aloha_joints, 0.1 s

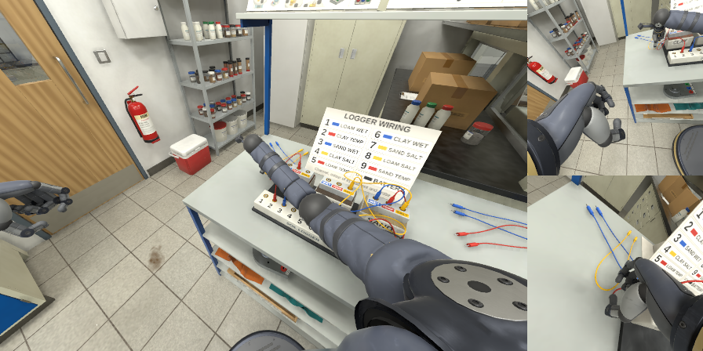R joints 54 11 -27 56 -8 -96 74, 697 -290 37, 0 0 -100, 43 -90 -1, 15, tips 17 26 106, 18 68 108, 6 44 74, -10 40 66, -22 39 59. L joints 98 76 -87 102 115 -63 0, 498 298 244, -17 -30 -94, -86 51 -1, 14, tips 17 -27 107, 17 -68 108, 6 -43 74, -10 -41 66, -21 -39 60. Torso joints 711. Base. Head -22 42. Camera 127 -32 569, 69 -28 -67, -38 -93 0
[1.714, 1.329, -1.526, 1.788, 2.004, -1.104, -0.005, 0.14, 0.017, -0.027, 0.107, 0.017, -0.068, 0.108, 0.006, -0.043, 0.074, -0.010, -0.041, 0.066, -0.021, -0.039, 0.060, 0.943, 0.186, -0.465, 0.984, -0.141, -1.672, 1.291, 0.15, 0.017, 0.026, 0.106, 0.018, 0.068, 0.108, 0.006, 0.044, 0.074, -0.010, 0.040, 0.066, -0.022, 0.039, 0.059, 0.711, 0.000, 0.000, 0.000, -0.390, 0.734]

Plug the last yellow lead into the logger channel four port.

[1.714, 1.329, -1.526, 1.788, 2.004, -1.104, -0.005, 0.15, 0.018, -0.027, 0.107, 0.017, -0.068, 0.108, 0.006, -0.043, 0.074, -0.010, -0.041, 0.066, -0.021, -0.039, 0.060, 0.974, 0.158, -0.471, 0.869, -0.153, -1.592, 1.313, 0.15, 0.017, 0.026, 0.106, 0.018, 0.068, 0.108, 0.006, 0.044, 0.074, -0.010, 0.040, 0.066, -0.021, 0.039, 0.059, 0.711, 0.000, 0.000, 0.000, -0.387, 0.734]
